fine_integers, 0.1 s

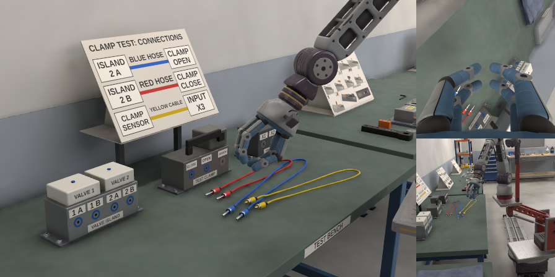R 656 409 213, 40 43 -81, 64 50 59, 14, tips 18 -15 146, 18 15 146, -18 15 146, -18 -15 146. Base. Camera 185 1427 620, 47 -83 -31, -87 -49 1
65570,40911,21284,12022,25499,8793,1378,1842,-1478,14629,1842,1500,14632,-1842,1499,14631,-1842,-1499,14631,0,0,0

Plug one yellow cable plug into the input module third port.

67510,34928,20070,13595,23613,10093,1414,1842,-1496,14636,1842,1511,14626,-1842,1511,14626,-1842,-1511,14626,-3,-5,0
